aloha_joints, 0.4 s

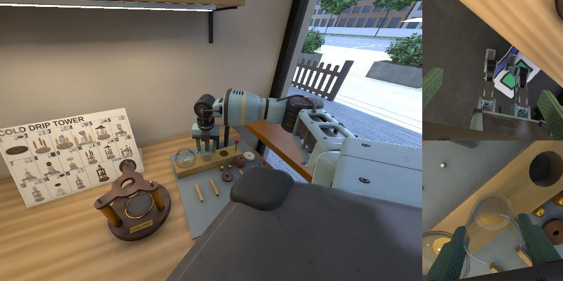R joints 101 68 -82 93 -95 87 -100, 497 -444 109, 0 0 -100, -82 -58 0, 57. L joints 132 38 -63 119 125 -114 93, 329 159 404, 0 0 -100, 0 -100 0, 110. Torso joints 434. Base. Head -50 38. Camera 155 -66 557, 51 -60 -62, -77 -64 0
[2.307, 0.655, -1.093, 2.074, 2.173, -1.992, 1.617, 1.00, 1.761, 1.179, -1.429, 1.626, -1.661, 1.512, -1.744, 0.52, 0.434, 0.000, 0.000, 0.000, -0.874, 0.663]

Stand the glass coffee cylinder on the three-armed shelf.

[2.307, 0.656, -1.093, 2.074, 2.173, -1.992, 1.616, 1.00, 1.842, 1.180, -1.375, 1.645, -1.622, 1.640, -1.764, 0.44, 0.434, 0.000, 0.000, 0.000, -0.874, 0.661]
